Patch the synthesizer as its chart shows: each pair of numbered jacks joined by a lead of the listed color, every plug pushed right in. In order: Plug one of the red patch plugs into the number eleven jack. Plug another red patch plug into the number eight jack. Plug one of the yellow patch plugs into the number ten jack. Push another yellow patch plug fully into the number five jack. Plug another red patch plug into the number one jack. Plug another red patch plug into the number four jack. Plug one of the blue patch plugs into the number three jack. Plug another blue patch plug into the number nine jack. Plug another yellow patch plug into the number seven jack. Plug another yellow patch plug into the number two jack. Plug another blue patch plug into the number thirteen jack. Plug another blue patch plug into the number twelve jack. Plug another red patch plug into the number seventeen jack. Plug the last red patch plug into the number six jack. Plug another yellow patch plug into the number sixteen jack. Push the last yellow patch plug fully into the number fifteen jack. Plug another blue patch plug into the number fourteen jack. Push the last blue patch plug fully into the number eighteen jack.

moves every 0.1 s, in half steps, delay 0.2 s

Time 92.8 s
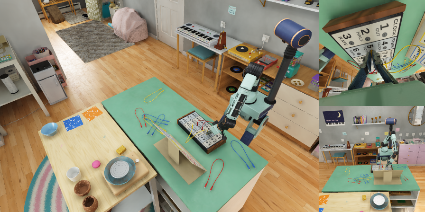C543 R573811505471586542417500443006e630681515

hold
R500512500
R500504500
R500500500
R500498500
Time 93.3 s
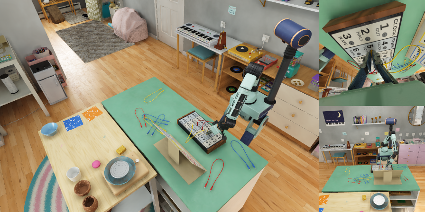C543 R573811505471586541418500443006e630681516

R500496500
hold
R502494500
hold
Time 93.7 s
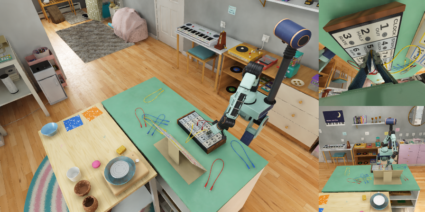C543 R573811505472587540418500443006e630680517

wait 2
R500498500
hold
R500492500
R500486500
R500480500
R502480500
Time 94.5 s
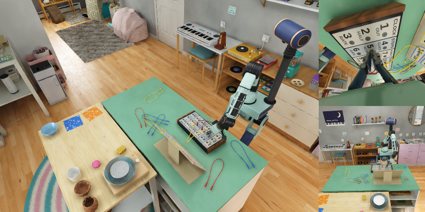C543 R573810505472587540418500443006e630680517

R502490500
R504500501
R516502514
R527502525
